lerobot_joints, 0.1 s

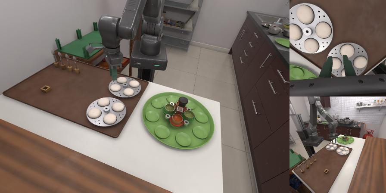R joints 14 37 91 0 51 -133, 503 -177 129, 0 0 -100, -87 -49 0, 26. Torso joints 423. Base. Camera 1092 -43 552, -74 4 -67, -4 99 10
{"j1.pos": 14.0, "j2.pos": 37.2, "j3.pos": 91.2, "j4.pos": 0.2, "j5.pos": 51.5, "j6.pos": -133.4, "grip.pos": 23, "t1.pos": 423.5, "forward.pos": 0.0, "left.pos": 0.0, "turn_left.pos": 0.0}

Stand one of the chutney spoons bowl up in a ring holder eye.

{"j1.pos": 20.7, "j2.pos": 36.5, "j3.pos": 91.7, "j4.pos": 0.2, "j5.pos": 51.7, "j6.pos": -133.6, "grip.pos": 23, "t1.pos": 423.4, "forward.pos": 0.0, "left.pos": 0.0, "turn_left.pos": 0.0}
